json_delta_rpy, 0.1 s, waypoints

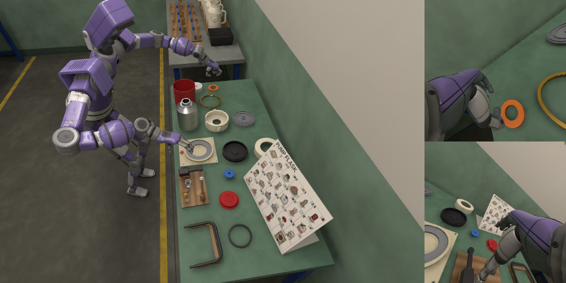R 507 -329 212, 37 -5 -93, 93 -1 37, 96, tips 15 -12 123, 21 106 124, 4 106 125, -13 107 122. L 574 473 106, 0 0 -100, -97 -26 0, 23, tips 16 -20 106, 17 -74 107, 6 -43 74, -10 -41 66. Base. Camera 746 -1066 1122, -8 66 -75, 99 12 0

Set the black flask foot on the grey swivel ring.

{"right": {"position": {"x": 5.2, "y": 40.9, "z": -20.0}, "rotation": {"roll": 0.1, "pitch": 0.4, "yaw": 1.7}, "thumb": {"thumb_x": -0.1, "thumb_y": 0.1, "thumb_z": 0.0}}, "left": {"position": {"x": 0.0, "y": 0.5, "z": -0.2}, "rotation": {"roll": -0.3, "pitch": 0.5, "yaw": -0.4}, "grip": 0.25, "thumb": {"thumb_x": -0.1, "thumb_y": 0.1, "thumb_z": 0.0}, "index": {"index_x": 0.7, "index_y": -0.3, "index_z": 0.9}, "middle": {"middle_x": 0.0, "middle_y": -0.3, "middle_z": -0.1}, "ring": {"ring_x": 0.0, "ring_y": -0.2, "ring_z": -0.6}}, "base": {"forward": 0.2, "left": 0.2, "turn_left": 0.0}}
